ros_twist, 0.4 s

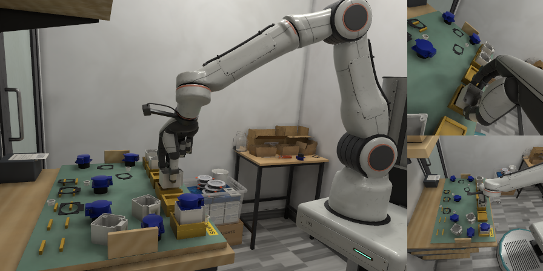R 512 -323 97, 0 0 -100, -16 -99 0, 52, tips 21 27 177, 34 100 178, 9 101 178, -14 60 79, -31 60 72. Base. Camera 835 445 380, -48 -85 -19, -87 48 5

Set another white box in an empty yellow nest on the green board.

twist: {linear: {x: 0.002, y: -0.009, z: -0.012}, angular: {x: 0.00, y: 0.00, z: -0.04}}
gripper: {position: 0.037}
thumb: {thumb_x: 0.000, thumb_y: 0.000, thumb_z: 0.000}
index: {index_x: 0.000, index_y: 0.000, index_z: 0.000}
middle: {middle_x: 0.000, middle_y: 0.000, middle_z: 0.000}
ring: {ring_x: 0.000, ring_y: 0.000, ring_z: 0.000}
little: {little_x: 0.000, little_y: 0.000, little_z: 0.000}
cmd_vel: {linear: {x: 0.000, y: 0.000}, angular: {z: 0.000}}
